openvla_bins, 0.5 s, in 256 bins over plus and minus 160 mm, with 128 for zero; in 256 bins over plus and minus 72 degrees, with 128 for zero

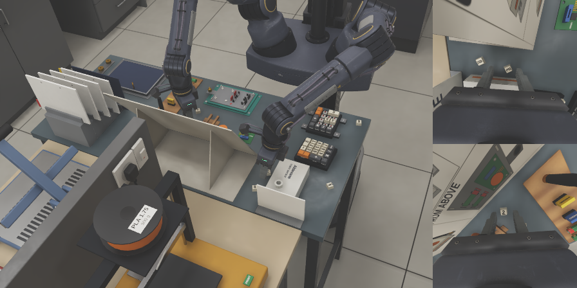R -97 -90 1566, 10 68 73, -40 -64 65, 36. L 152 72 1378, -5 62 78, 43 -69 58, 50. Camera 1106, -11 -68 -73

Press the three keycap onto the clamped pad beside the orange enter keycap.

128 128 128 128 128 128 83 129 140 142 128 128 128 115
